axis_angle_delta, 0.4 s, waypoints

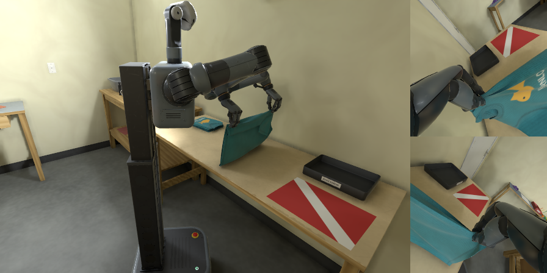R 345 92 1063, 0 0 -100, 63 -78 1, 0, tips 16 35 124, 24 50 125, 6 51 126, -13 48 121. L 650 334 1067, 0 0 -100, -63 78 0, 0, tips 16 -34 125, 24 -51 125, 6 -50 126, -13 -48 121. Base. Camera 91 -953 1448, 9 91 -40, 100 -9 2

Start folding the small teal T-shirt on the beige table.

right position: 7.7 -8.7 9.1; rotation: -0.02 0.01 1.00 9.6; thumb: 0.6 3.9 -1.9; index: -0.2 -2.3 -1.2; middle: 0.0 -1.3 -0.7; ring: 0.0 0.0 0.0
left position: 2.7 -3.9 9.2; rotation: 0.00 -0.05 1.00 10.0; thumb: 0.6 -4.0 -2.0; index: -0.2 2.4 -1.2; middle: 0.0 1.4 -0.8; ring: 0.0 0.0 0.0
base: 0.0 0.0 0.0
